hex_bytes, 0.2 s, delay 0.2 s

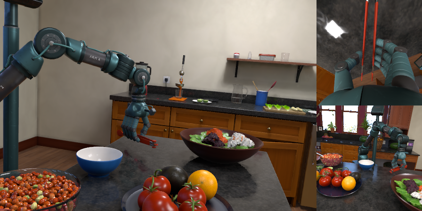R -66 306 1185, 3 100 1, -75 3 -66, 30, tips 0 -27 145, 35 22 147, 12 21 147, -12 21 147, -35 21 147. Camera 371, 1 14 99, 100 -8 0

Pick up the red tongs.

9B78E16B388989C737E14800800800800800800800800800800800800800800800
